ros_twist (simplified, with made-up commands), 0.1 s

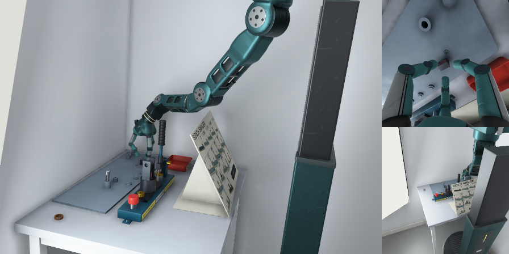R 563 -181 53, 0 0 -100, -93 -36 0, 38, tips 0 -27 152, 23 13 152, -24 14 152. Base. Camera -79 1113 563, 31 -92 -25, -94 -34 8

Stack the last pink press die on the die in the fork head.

twist: {linear: {x: -0.005, y: 0.003, z: -0.056}, angular: {x: 0.00, y: 0.00, z: 0.00}}
gripper: {position: 0.038}
thumb: {thumb_x: 0.000, thumb_y: 0.000, thumb_z: 0.000}
index: {index_x: 0.000, index_y: 0.000, index_z: 0.000}
middle: {middle_x: 0.000, middle_y: 0.000, middle_z: 0.000}
cmd_vel: {linear: {x: 0.000, y: 0.000}, angular: {z: 0.00}}
